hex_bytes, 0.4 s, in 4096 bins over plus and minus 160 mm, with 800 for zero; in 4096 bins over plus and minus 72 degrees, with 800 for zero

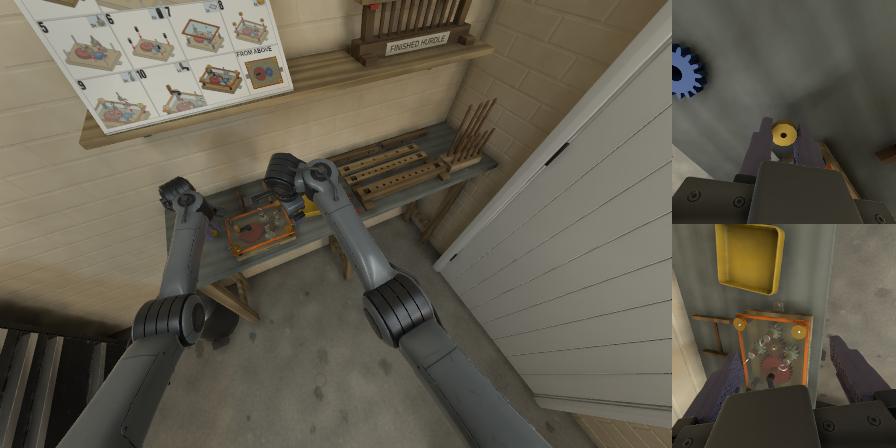R -140 528 414, -15 94 30, 56 33 -76, 94. L -431 670 414, 0 100 -1, 31 1 95, 26. Base. Head 0 56. Camera 708, 0 83 56, 100 0 0

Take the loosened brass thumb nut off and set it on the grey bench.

800800800800800800000802801910803806A85D71800800800800800
